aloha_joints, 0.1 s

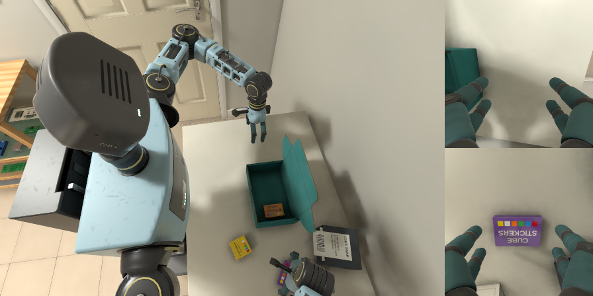R joints 85 64 -110 115 77 -69 -2, 404 -258 844, 0 0 -100, 56 83 0, 100, tips 18 -58 131, 19 58 131, -19 58 131, -19 -58 131. L joints 67 76 -79 125 84 -78 -42, 380 259 914, 0 -14 -99, 0 99 -14, 83, tips 18 50 131, 19 -49 131, -19 -49 131, -19 49 131. Torso joints 716. Base. Camera 230 -209 1659, 1 48 -88, 99 -12 -6
[1.164, 1.333, -1.378, 2.177, 1.468, -1.355, -0.736, 0.74, 0.018, 0.050, 0.131, 0.019, -0.049, 0.131, -0.019, -0.049, 0.131, -0.019, 0.049, 0.131, 1.481, 1.109, -1.923, 2.004, 1.338, -1.197, -0.032, 0.89, 0.018, -0.058, 0.131, 0.019, 0.058, 0.131, -0.019, 0.058, 0.131, -0.019, -0.058, 0.131, 0.716, 0.000, 0.000, 0.000]

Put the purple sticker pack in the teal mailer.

[1.164, 1.332, -1.378, 2.177, 1.468, -1.355, -0.736, 0.74, 0.018, 0.050, 0.131, 0.019, -0.049, 0.131, -0.019, -0.049, 0.131, -0.019, 0.050, 0.131, 1.458, 1.104, -1.934, 1.998, 1.316, -1.173, -0.019, 0.80, 0.018, -0.052, 0.131, 0.019, 0.053, 0.131, -0.019, 0.054, 0.131, -0.019, -0.054, 0.131, 0.716, 0.000, 0.000, 0.000]
